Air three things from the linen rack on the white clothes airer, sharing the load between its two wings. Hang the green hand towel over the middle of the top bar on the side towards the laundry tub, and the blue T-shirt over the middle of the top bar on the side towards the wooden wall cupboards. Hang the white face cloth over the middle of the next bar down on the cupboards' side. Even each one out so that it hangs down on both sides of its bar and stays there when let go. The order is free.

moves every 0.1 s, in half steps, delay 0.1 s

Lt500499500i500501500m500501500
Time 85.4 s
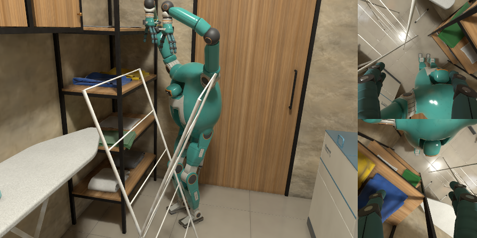C519 R450530745500600501554500416126t500425646i512574647m488574647e456509810 L482539678500600501446500584126t500575645i512426647m488426647e545517663

R501506484500502500500 L496508499502500502500t500491500i500509500m500509500
R503516457500504502500 L491520493507500503500t500488500i500512500m500512500
R502530433501506504500 L488530488507498507500t500489500i500511500m500511500
R501540417499508508500 L489536483506498511500t500492500i500511500m500511500
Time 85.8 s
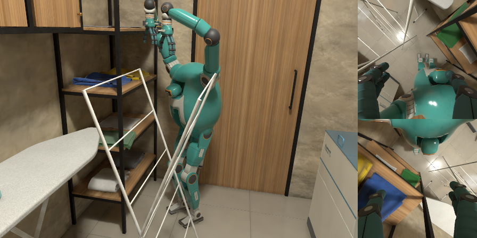C519 R450533737499600501551501414126t500425646i512574647m488574647e456509803 L480543677497600504445495584109t500564646i512438647m488438647e546519660

R499550413500508510500 L491534483504498514500t500493500i500511500m500511500
R495560416501508508500 L495532483504498512500t500494500i500511500m500511500
R488570421503508506500 L499528482502498510500t500494500i500511500m500511500
R480578426505508505500 L503524479501498508500t500494500i500510500m500510500
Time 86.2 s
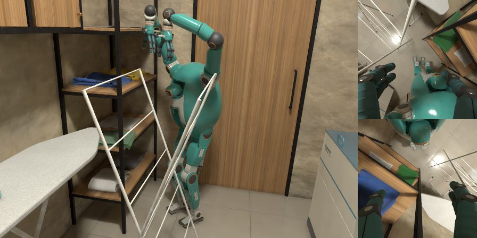C519 R449546719493600503546506411126t500425646i512574647m488574647e457511788 L479550674489599506445489583089t500556646i512450647m488450647e551524655

R480584434507508503500 L507518479501498506500t500493500i500504500m500504500
R484588440508506501500 L507512481501498504500t500492500i500504500m500504500
R487590445508506499500 L503510483498496502500t500497500i500501500m500501500
R490594449507504495500 L500508486t500494500i500509499m500509499
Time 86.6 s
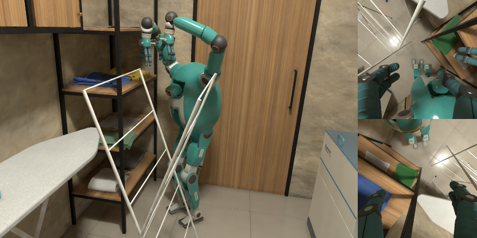C519 R445563707492599509542511410126t500425646i512574647m488574647e455516778 L480553670485599506444486582076t500549646i512456647m488456647e554526652

R491596453507504493500 L496506490498498500500t500499500i500501500m500501500
R493598457505504491500 L493506493498496498500t500496500
R498598460502504488500 L491506495
R502598461502506486500e483550456 L491506497497498496500e493492507
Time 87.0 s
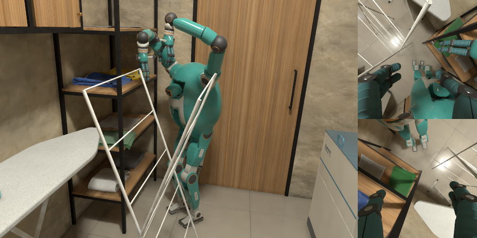C519 R444584697498599514540513409126t500425646i512574647m488574647e452526765 L479554668486599505442488580071t500546646i512458647m488458647e554527652

R506600463502506486500 L490506498497498496500
R510600462500506486500 L490506498495496497500
R513600464498506484500 L490508498495496497500
R513600466498506484500 L488508500497496496500
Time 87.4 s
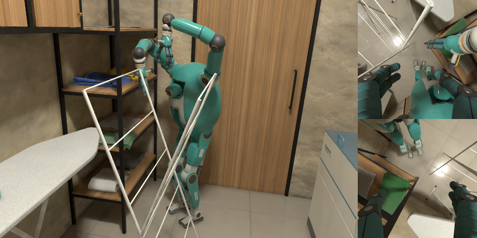C519 R446609688512598514536509407126t500425646i512574647m488574647e446541754 L477556667489599501440492579070t500544646i512457647m488457647e551525653

R513600468498508484500 L488508502497498496500
R515602469498508484500 L488510502495498497500
R517600469496506485500 L490510500495496497500
R518600471494506485500 L488512500495496497500
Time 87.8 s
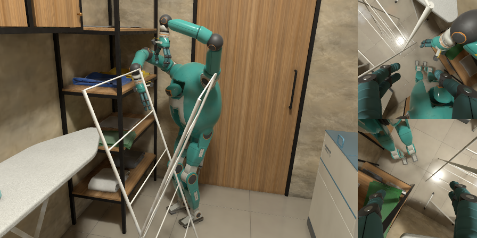C519 R449628682523597512532504405126t500425646i512574647m488574647e444553748 L474558667491600499438495578070t500544646i512457647m488457647e549524654

R520602473494508485500 L488514502496498499500
R520602475494508487500 L488516504496498499500
R521602477494508487500 L488516502496498499500
R519602479492510487500 L488518502496496499500
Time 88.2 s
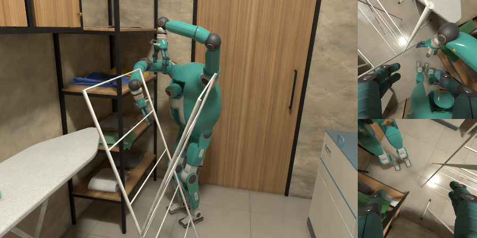C519 R455653675535593506526496404126t500425646i512574647m488574647e442574742 L471561667493600495436499577070t500544646i512457647m488457647e546524655

R522604482492510487500 L488520504494496499500
R522604484492510489500 L489522506494498499500
R522604486491510491500 L489524506494498499500
R523604490491510491500 L488526504494496501500
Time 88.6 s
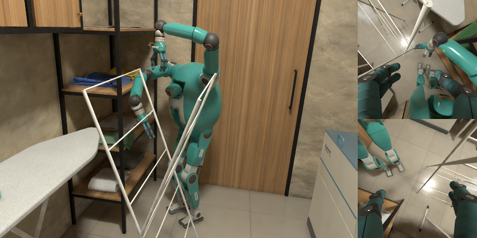C519 R460675672544590497518488402126t500425646i512574647m488574647e443592741 L469566668494599490434503575070t500544646i512457647m488457647e543524655

R521604495490512489500 L487528506494496501500
R522606499488514490500 L487530508494496501500e491494507
R516578501491510493500 L491522507
R506534501 L497508505
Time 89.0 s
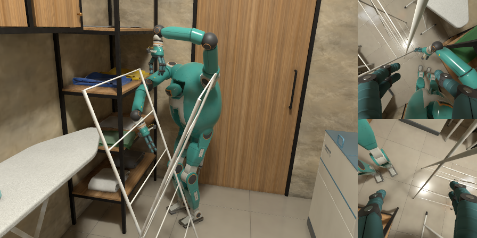C519 R465696671549586487509480402126t500425646i512574647m488574647e446609743 L466572670493599486432506573070t500544646i512457647m488457647e541523656

hold
hold
R502506502498502500500 L498502500
R505544509493506495500 L493516507498498502500
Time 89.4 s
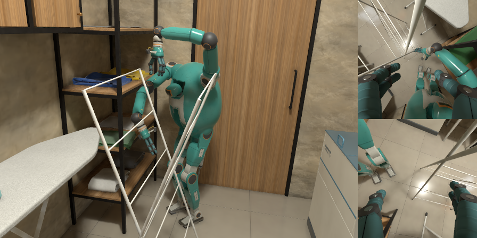C519 R465697671549586486508480402126t500425646i512574647m488574647e446610743 L466572670493599486432506573070t500544646i512457647m488457647e541523656

R511586519491512491500 L488532512494494503500
R514604526488516490500 L486540514492494503500
R511602531486520490500 L484540515495494505500
R506600540485522492500 L484544517495494505500
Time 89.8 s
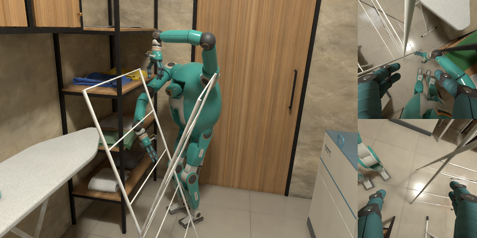C519 R467717676553581473495471404126t500425646i512574647m488574647e447625750 L463580673491598482429507570070t500544646i512457647m488457647e538523657

R505600546485522492500 L485548519495494505500
R500596553487524494500 L483550523495494505500e479496509
R499592561487526496500e494566568 L482552525497494507500e476496514
R496586565488526498500e491564574 L480552527497494507500
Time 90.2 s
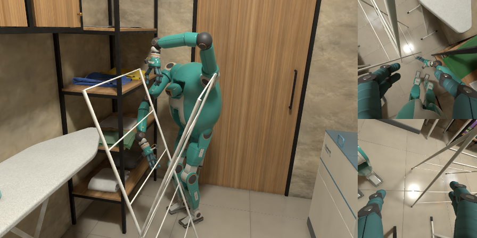C519 R468735685551575458479463409126t500425646i512574647m488574647e447637760 L460589676489597478426507567070t500544646i512457647m488457647e534523658

R495586572492528499500 L480556527499492506500
R491580572492528501500 L481556531501492506500
R488574577494528501500 L481556535501492506500
R484572581496530503500 L482558539503492506500
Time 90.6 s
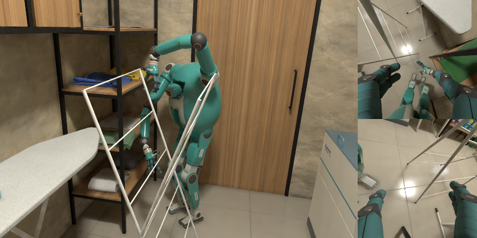C519 R467753700541571443461457418126t500425646i512574647m488574647e447651777 L456601683486596477422504563070t500544646i512457647m488457647e527523661

R478566582499530504500 L480556542505492507500e457504523
R475560585501528504500 L480554544505490505500
R471556588503528504500 L481552546507490505500
R470552590505526505500 L481552549509490505500
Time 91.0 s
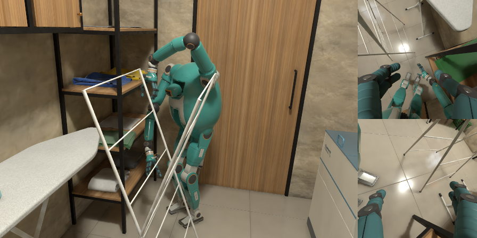C519 R462767718526572436446456429126t500425646i512574647m488574647e454661793 L452614692484596478418499557070t500544646i512457647m488457647e517524666

R470548590505526507500 L482550551510490502500
R471544589507524507500 L482546555510490502500
R472540595509522505500 L483546557512490502500
R479534596509518505500 L485542559512490500500
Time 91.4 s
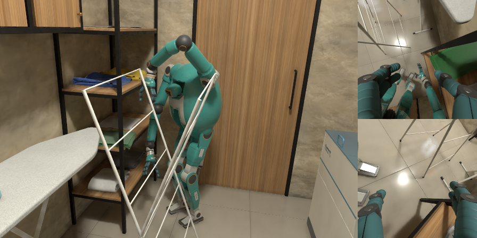C519 R454778741509577436434457439126t500425646i512574647m488574647e462666808 L447625706483597485413493549070t500544646i512457647m488457647e504529672

R487532601509516505500 L487540559514488500500e460518529
R495526600509512505500 L487534559516488500500
R502522603511508506500 L487532559516488498500
R514518603511506504500 L487530561515488496500
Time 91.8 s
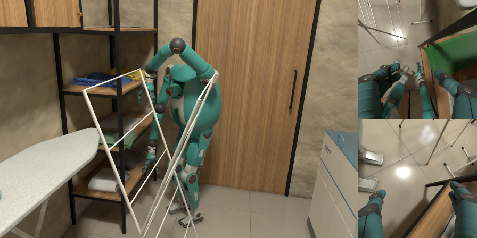C519 R453784763500581442430459442126t500425646i512574647m488574647e466667821 L444633719486599494409489540070t500544646i512457647m488457647e496534678

R522516602511504504500 L490528562517490495500
R528514601513502504500 L491524562519490495500
R530512599513502504500 L491522560519488495500
R531510596512502502500 L491520558517488493500
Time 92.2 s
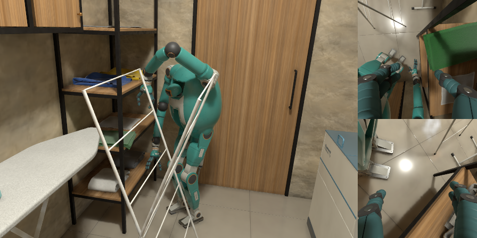C519 R458787783497586449430461440126t500425646i512574647m488574647e470667832 L443638731489599505406488532070t500544646i512457647m488457647e490538681

R533510592512502502500 L493516556517490493500
R529508582512500502500 L494512550517492493500
R526506573512500502500 L494510541515492494500
R519504556510500502500 L495508533511492494500
